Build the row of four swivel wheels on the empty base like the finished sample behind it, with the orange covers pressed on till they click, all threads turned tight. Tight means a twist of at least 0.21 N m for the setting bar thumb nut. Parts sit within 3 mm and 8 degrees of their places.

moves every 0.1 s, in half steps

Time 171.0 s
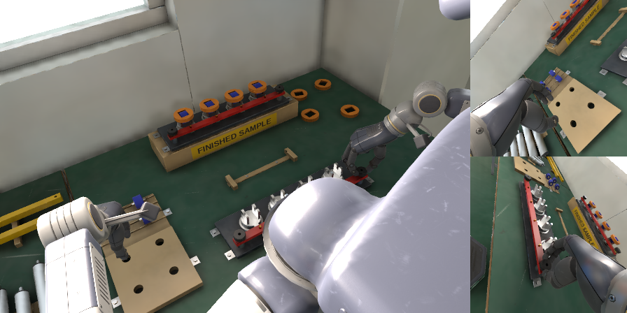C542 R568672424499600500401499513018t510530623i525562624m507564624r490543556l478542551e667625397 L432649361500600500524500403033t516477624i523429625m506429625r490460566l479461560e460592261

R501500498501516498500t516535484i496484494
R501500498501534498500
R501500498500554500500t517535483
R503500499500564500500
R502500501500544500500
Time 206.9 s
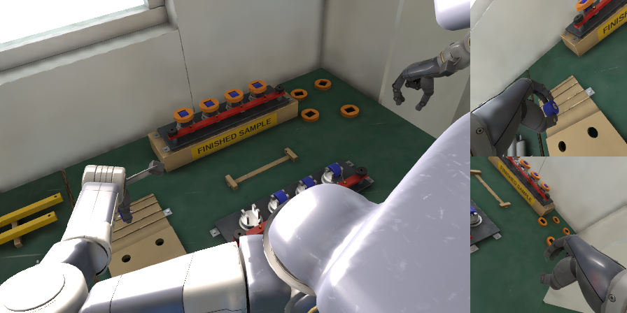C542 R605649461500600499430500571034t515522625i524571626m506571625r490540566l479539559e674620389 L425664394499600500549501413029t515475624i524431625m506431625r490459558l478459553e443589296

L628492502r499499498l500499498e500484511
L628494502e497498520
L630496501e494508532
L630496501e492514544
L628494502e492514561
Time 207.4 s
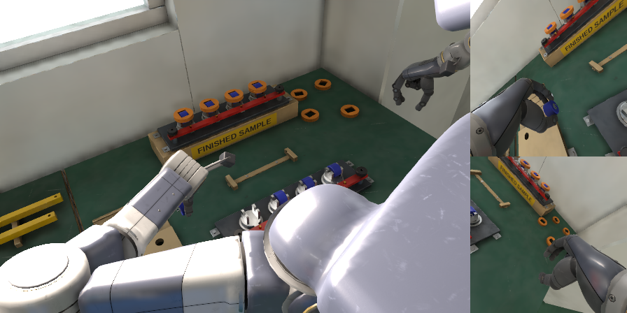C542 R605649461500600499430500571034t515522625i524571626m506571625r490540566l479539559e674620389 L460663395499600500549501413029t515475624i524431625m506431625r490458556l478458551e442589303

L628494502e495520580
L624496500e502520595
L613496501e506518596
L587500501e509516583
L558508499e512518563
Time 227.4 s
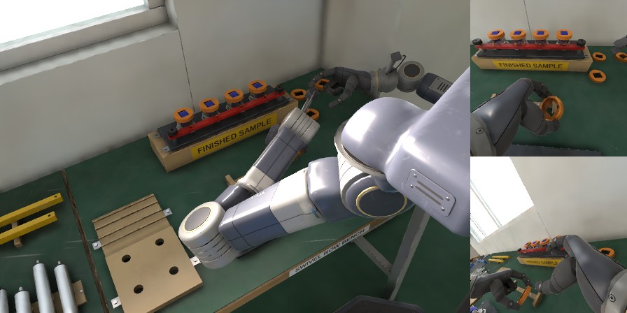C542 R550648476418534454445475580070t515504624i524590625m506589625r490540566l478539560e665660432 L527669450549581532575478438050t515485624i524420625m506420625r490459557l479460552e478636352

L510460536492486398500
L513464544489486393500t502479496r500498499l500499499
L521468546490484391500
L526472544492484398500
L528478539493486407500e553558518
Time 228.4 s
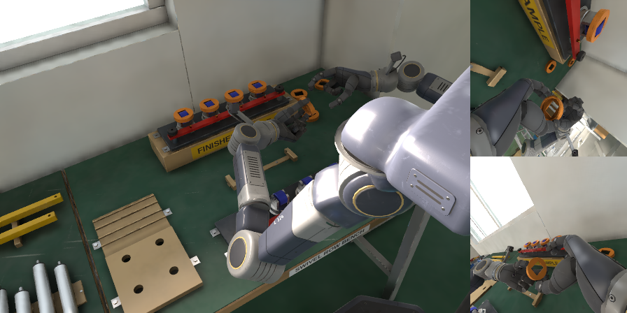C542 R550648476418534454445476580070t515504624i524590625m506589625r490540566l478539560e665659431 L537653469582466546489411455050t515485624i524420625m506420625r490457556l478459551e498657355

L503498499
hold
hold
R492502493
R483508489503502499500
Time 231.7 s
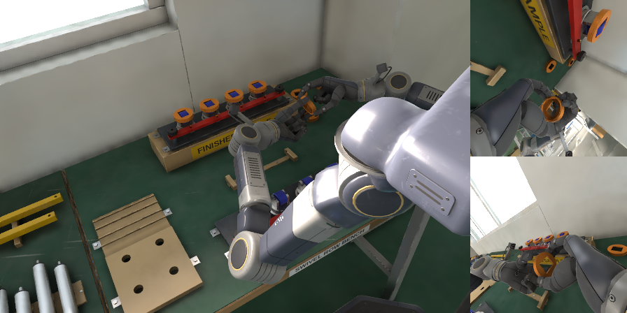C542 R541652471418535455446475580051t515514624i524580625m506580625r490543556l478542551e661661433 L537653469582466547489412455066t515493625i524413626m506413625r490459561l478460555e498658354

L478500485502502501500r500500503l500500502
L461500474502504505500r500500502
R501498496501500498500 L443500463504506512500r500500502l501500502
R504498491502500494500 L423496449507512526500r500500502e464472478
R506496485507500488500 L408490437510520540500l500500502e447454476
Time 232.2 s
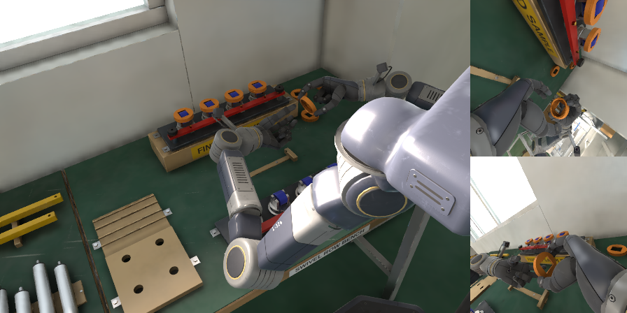C542 R541652470418537456445475580051t515514624i524580625m506580625r490543556l478542551e662660433 L524653460587473541496412452066t515494625i524413626m506412625r490460565l479461558e494655349

R505494470513498477500 L398486425512526554500r500500501l500500502e441442475
R503492452518496469500 L392480414516532564500e442434472
R499492429523494462500 L387476403518538575500e445426466
R492494414527494457500 L386474396520540583500e452424458
R485498404529496451500 L392472397521542585500e464428450
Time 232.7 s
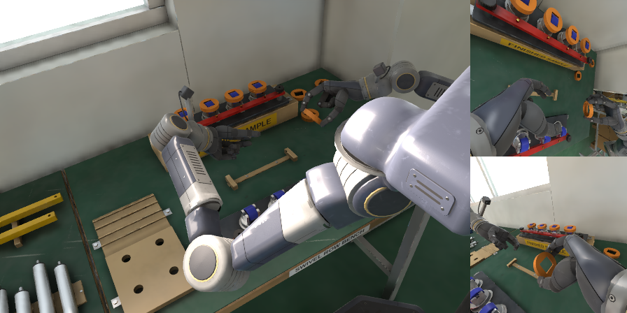C542 R542652455436567463435479573051t515514624i524580625m506580625r490543556l478542551e663653443 L495650435595529513531429436066t515494625i524413626m506412625r490460566l478461560e480637339

R478500400530496449500t500520497 L401474400521542585500e476438444
R474506400529498451500e373448597 L415480408518542582500e491454439
R473512404528498455500e347418598 L429484417518538577500e505470438
R471516408527496457500e328410569 L439488425519538574500e516484435
R472522412527496457500e320416529 L445494432517536573500e528498433
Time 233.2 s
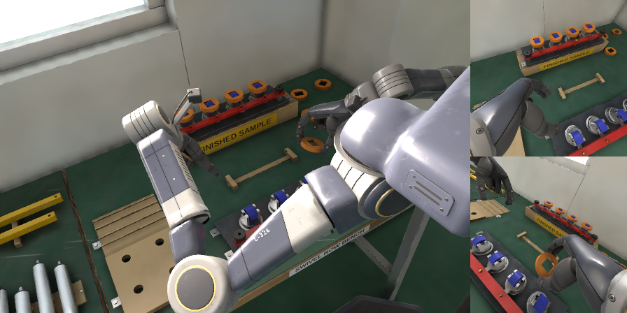C542 R536655430474595484426491567050t514515624i524579625m506580625r490543556l478542551e627637465 L470648410549587495541472413066t515494625i524413626m506412625r490460566l478461560e479627322

R477526425523496462500e343438496 L456498442515532566500e536510441
R484526440518496469500 L468502454515528557500e539522449
R493522463513496477500 L482502469511522545500e534520462
R499516480507498488500 L490500481506516530500
R502514490 L497500490502508516500
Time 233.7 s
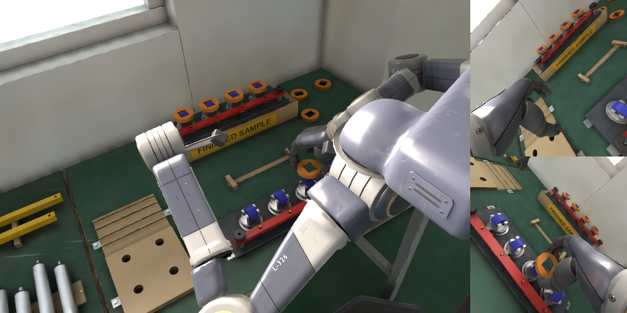C542 R532661417499600500424500565050t514515624i524579625m506580625r490543556l478542551e600628461 L459649399502600500526499403066t515494625i524413626m506412625r490460566l478461560e488631309

R501514496t502520497i499492499
R503510499500500500500
R503506499
hold
R503500499
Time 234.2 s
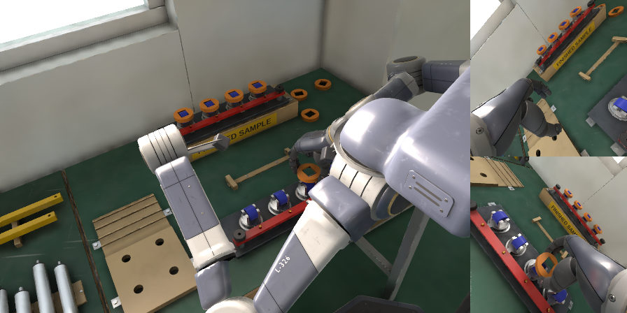C542 R532664416500600500424500565050t514515624i524579625m506580625r490543556l478542551e599629461 L459649399500600500525500403066t515494625i524413626m506412625r490460566l478461560e489631308

R503500499
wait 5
R504498501 L504498501
hold
R504498500 L504498500
hold
hold
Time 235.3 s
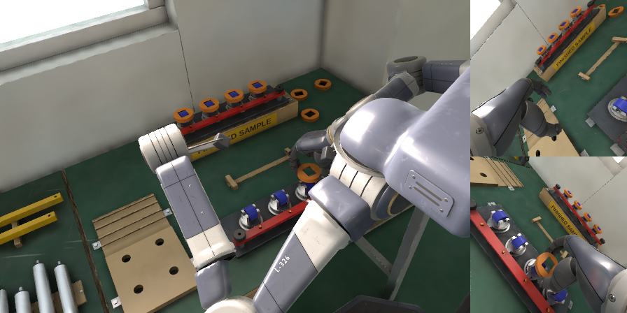C542 R532664417500600500424500565050t514515624i524579625m506580625r490543556l478542551e600629461 L459649399500600500525500403066t515494625i524413626m506412625r490460566l478461560e489631308

R500510496500496500500
R498520493501494503500
R500524494
R503524497
R503520499
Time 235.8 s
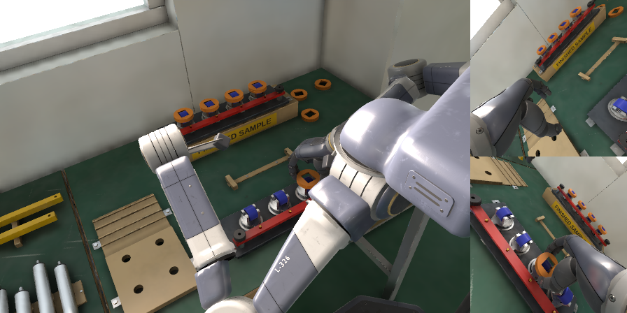C542 R532669416499600500422499562050t514515624i524579625m506580625r490543556l478542551e601631460 L459649399500600500525500403066t515494625i524413626m506412625r490460566l478461560e489631308

R502512501
R503508499
R503504499
hold
hold
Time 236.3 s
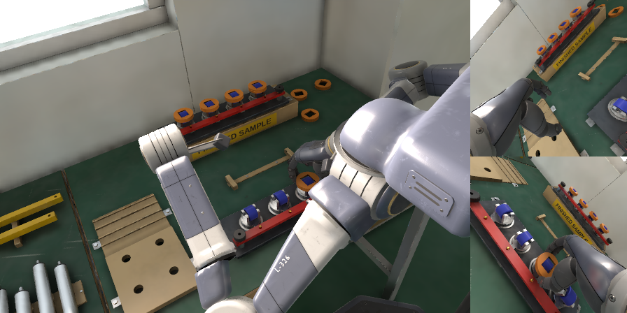C542 R532671416499600500422499563049t514515624i524579625m506580625r490543556l478542551e602632460 L459649399500600500525500403066t515494625i524413626m506412625r490460566l478461560e489631308

hold
hold
hold
hold
hold
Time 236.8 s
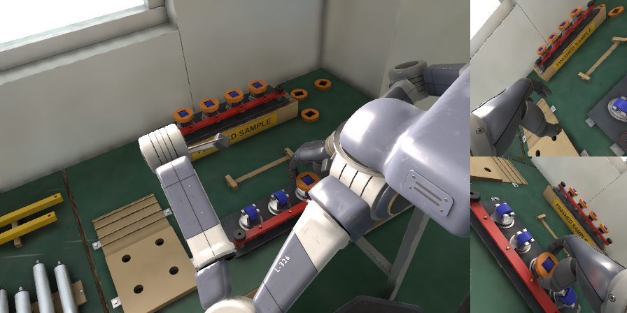C542 R532671416499600500422499563049t514515624i524579625m506580625r490543556l478542551e602632460 L459649399500600500525500403066t515494625i524413626m506412625r490460566l478461560e489631308

hold
hold
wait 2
Rt503520496
Rt502512498i499495499m500494499
Rt500502500i500499500m500499500
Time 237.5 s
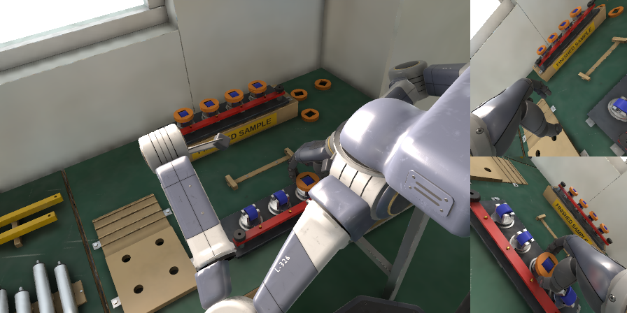C542 R532671416499600500422499563050t515515624i524580625m506581625r490543556l478542551e602632460 L459649399500600500525500403066t515494625i524413626m506412625r490460566l478461560e489631308

Rt499498500i500501500m500501500
Rt500497500i500502500m500502500
R503494499t500497500i500503500m500503500
R503476499t500496500i500503500m500503500e492484505
R504466501t501506500i500495500m501500500r500497510l501497509
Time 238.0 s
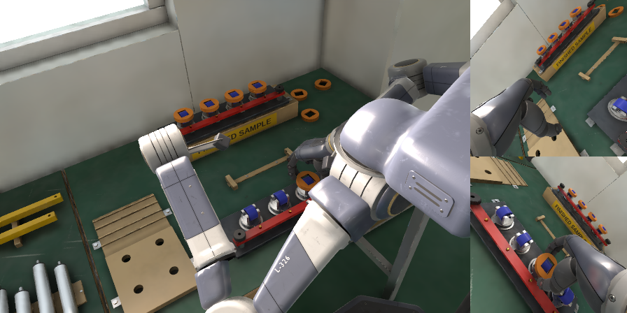C542 R532668416499600500422499562058t514511624i524583625m506585625r490543556l478542551e601631460 L459649399500600500525500403066t515494625i524413626m506412625r490460566l478461560e489631308

R503478503501500498500t501506500i500489500
R505494504i500494500m500499500
Rt500504500i500495500m500501500
Rm500501500
Rt500503500
Rt501500500m500499500
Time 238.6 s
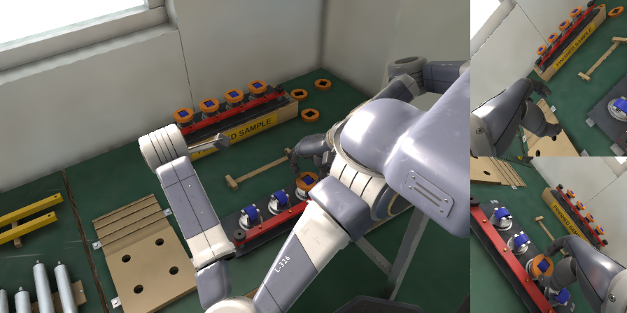C542 R532667416500600500422500562044t515519624i524573626m507585625r490540566l479539559e601630461 L459649399500600500525500403066t515494625i524413626m506412625r490460566l478461560e489631308

Rt501505499i499496499m500495499r500501499l500500499
R503502499t500502500i499500500m500494500r500501500l500501500
R503510499t500499500m500492500r500500501l500500501
R503516499t500505500i500498500m500498500r499500500l501500500
R503520499t501512498i500494499m500497499r500500497l500500497
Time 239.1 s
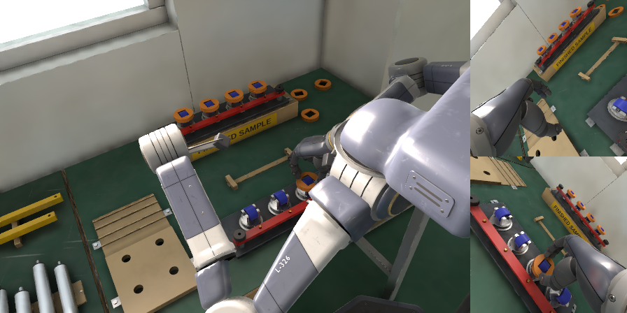C542 R532668416499600501422499562038t515521624i523571625m507578625r490540566l479539559e601630461 L459649399500600500525500403066t515494625i524413626m506412625r490460566l478461560e489631308

R504526500499500497500t501518496i500493498m500495498l501500497
R504532500i500491498m500495499r500500497l501500497
R504536500r500500497l501501498
Rl500500498
R503528499t502515497i499492499m500501500
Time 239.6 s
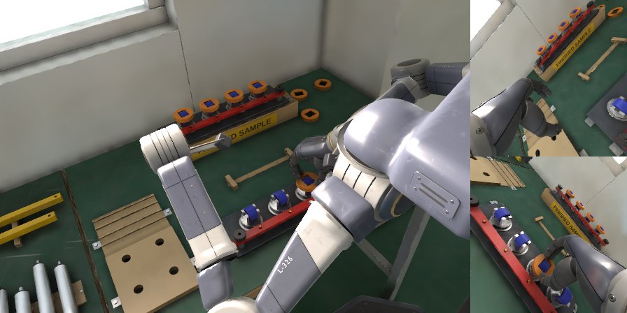C542 R532668416498600500422498563035t515522624i523571624m506573624r490540561l479540555e602631461 L460649398500600500525500403066t515494625i524413626m506412625r490460566l478461560e489631309

R501508496t501506499i500500501m500505501r500500501l501500501
R502494494t501493501i500510502m500511502r500500502l500499502e489490500
R501492496501498498500t501486501i501515501m500512502r500499503l500499503
R503494497499498502500t500485500i501515500r500500502
R505496498499500502500i500507500r500500502l500500502
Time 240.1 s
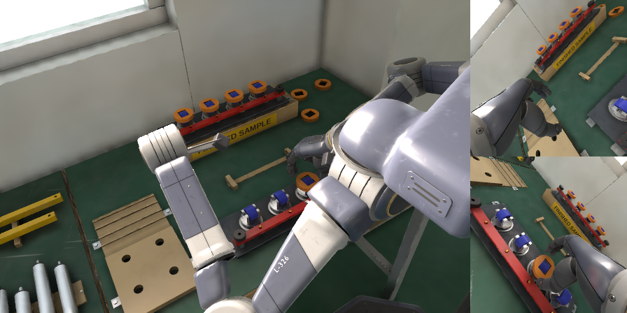C542 R532667416499600500422499562062t515509625i524586626m507586626r490540564l479538558e600630461 L459649399500600500525500403066t515494625i524413626m506412625r490460566l478461560e489631309

Ri500502500r500500502
R503500499t500499500
R503504499l500501501
R503514499r500501501
R503522499t500506500i500494499m500495499
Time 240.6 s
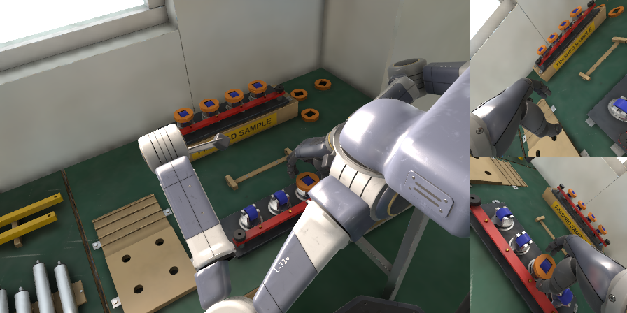C542 R532669416499600500422499562064t515507624i524586626m507586626r490540566l479539560e601631461 L459649399500600500525500403066t515494625i524413626m506412625r490460566l478461560e489631308

R504520500i500490499
R503512499t500505500i500495500m500499500
R503506499t500504500i500501500m500501500
Rt500504500
Rt500504500
Ri499497500m500497500r500500499
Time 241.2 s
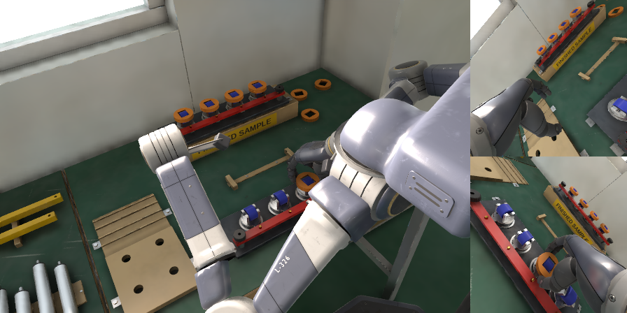C542 R532671416499600500422499562053t515515624i524582625m507585625r490540566l479539560e602632460 L459649399500600500525500403066t515494625i524413626m506412625r490460566l478461560e489631308

R503494499t501510499i499493500m500494499r500500497l500500498
Rt501516498i499490500m500491499
R503494499r500500497l501500497
Rt501518497i499491499m500491499r500500497
Ri499491499l501501498
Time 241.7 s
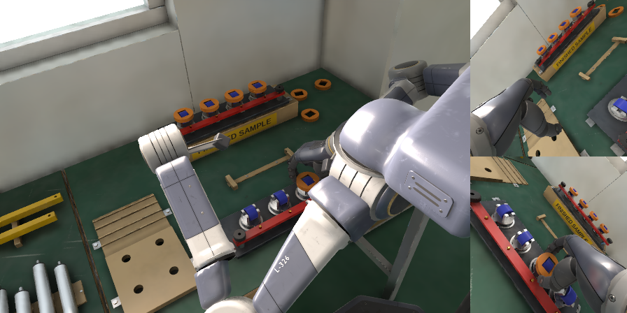C542 R532671416499600500422499562050t515516625i524580626m507582625r491540561l479540556e602632460 L459649399500600500525500403066t515494625i524413626m506412625r490460566l478461560e489631308

Rr499500497l500500498
Rl500500498
Rt500518497r500500497l500500498
Rt500511498i500495499m500495499r500500499
R502498501t500502500i500499500m500499500r500500501l500500501
Rt500499500i500501500m500501500
Rt500498500i500503500m500503500
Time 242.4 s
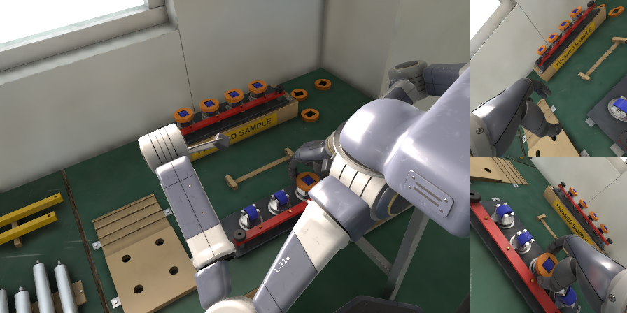C542 R532671416499600500422499562052t515514625i524580626m507583626r490540560l478540555e602632460 L459649399500600500525500403066t515494625i524413626m506412625r490460566l478461560e489631308

R504490500t500497500i500504500m500504500
R506466502500502500500t500493500i500506500m500506500r500500501l501500501e492482505
R509452523500504500500t500492500i500506500m500506500r500500502l500500502
R520460565500508500500m500502500l501499502
R531476604500510500500t500498500r500500502l500499503
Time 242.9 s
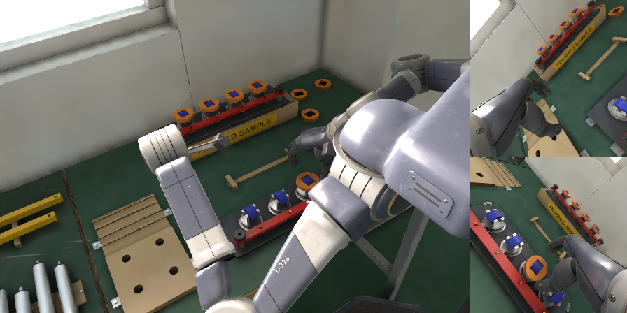C542 R534663422499600500424499565068t515506625i524588625m507590626r490540562l479540557e605629464 L459649399500600500525500403066t515494625i524413626m506412625r490460566l478461560e489631308

R536492623500510500500r500500502e601490539
R537502628500510500500r500500502e604492529
R537506628501510498500r500500502l500500501e600494519
R537506628501510498500r500500502e590492511
R537504628500510500500e582494504
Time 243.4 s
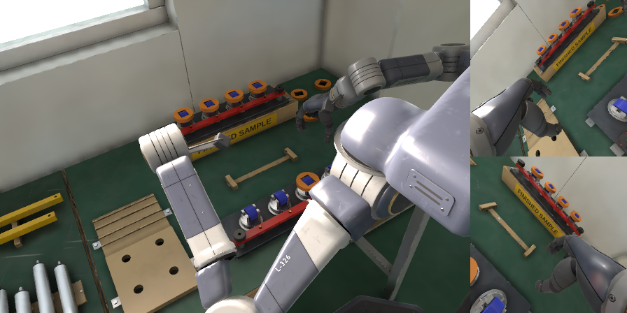C542 R543663457500600500431500572068t515506625i524589625m507589626r490540565l478539559e632627471 L459649399500600500525500403066t515494625i524413626m506412625r490460566l478461560e489631308

R537504628500510500500e571494499
R537506628502512501500e555492497
R537506628502512501500e546492496
R535506627500510500500e535492498
R537504628500510500500e523490500
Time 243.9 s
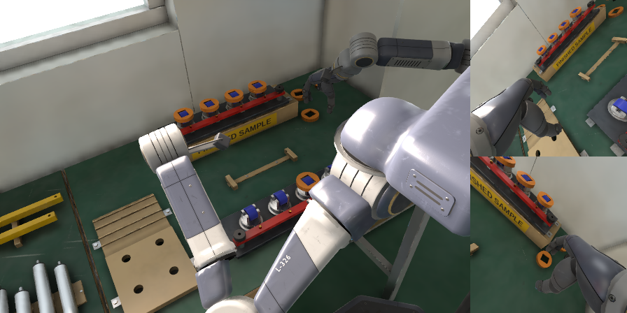C542 R552665493500600500438500579068t515506625i524589625m507589626r490540566l478539559e647624471 L459649399500600500525500403066t515494625i524413626m506412625r490460566l478461560e489631308

R537504628502510501500e513490501
R537504628502512501500e501488503
R536506625502512501500e489488506
R534506624502510501500e479486509
R533504622502510501500e468484511
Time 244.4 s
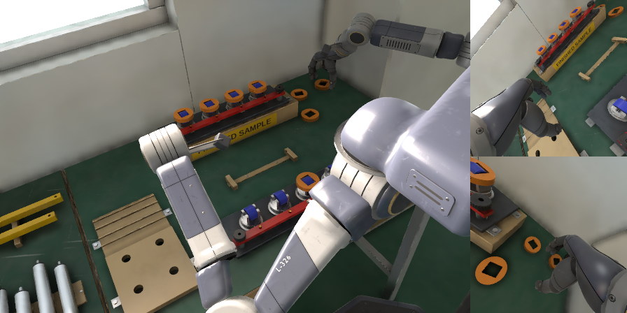C542 R561667529500600500446500584068t515506625i524589625m507589626r490540566l478539559e646621472 L459649399500600500525500403066t515494625i524413626m506412625r490460566l478461560e489631308

R529506608502510501500
R522512577
R514512546500504500500
R505508519
hold
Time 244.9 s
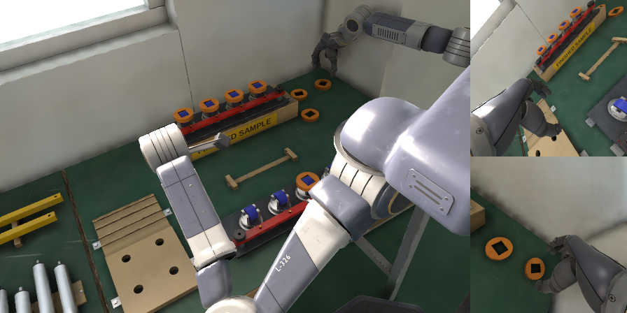C542 R566670548500600499451501587068t515506625i524589625m507589626r490540566l478539559e639619473 L459649399500600500525500403066t515494625i524413626m506412625r490460566l478461560e489631308

hold
hold
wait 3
R501500498
hold
hold
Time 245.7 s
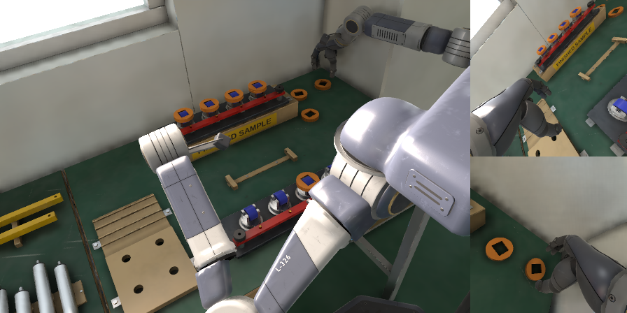C542 R566670548500600500451500587068t515506625i524589625m507589626r490540566l478539559e639619473 L459649399500600500525500403066t515494625i524413626m506412625r490460566l478461560e489631308

R501518498502500501500
R503538499
R503550499
R503550499
R503540499
